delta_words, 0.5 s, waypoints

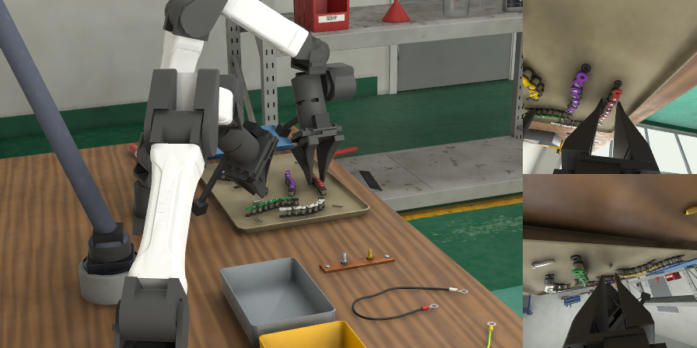R -29 592 1512, 42 67 61, -79 -7 61, 18. L 85 603 1605, 14 90 -41, 94 0 33, 24. Camera 1422, -1 35 94, 100 3 0

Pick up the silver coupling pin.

R down 10 near 1 tipaway 0 L right 0 tipaway 0 open 1
